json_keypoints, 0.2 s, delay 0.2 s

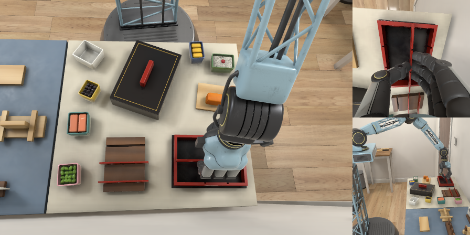R 863 76 65, 11 -2 -99, 98 -15 12, 0, tips 0 -12 175, 30 9 178, 0 9 178, -30 9 178. Camera 939 -83 703, -31 12 -94, 16 98 7
{"arm": {"points": [849.4, 78.5, 184.2, 853.1, 77.4, 63.9, 872.8, 74.3, 66.2], "thumb": [0.0, -12.2, 174.8], "index": [30.3, 9.4, 177.6], "middle": [0.0, 9.4, 177.6], "ring": [-30.3, 9.4, 177.6]}}

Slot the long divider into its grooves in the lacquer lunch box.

{"arm": {"points": [848.9, 78.9, 179.6, 852.7, 77.8, 59.3, 872.3, 74.7, 61.6], "thumb": [0.0, 7.1, 165.2], "index": [30.3, -0.6, 173.6], "middle": [0.0, -0.6, 173.6], "ring": [-30.3, -0.6, 173.6]}}
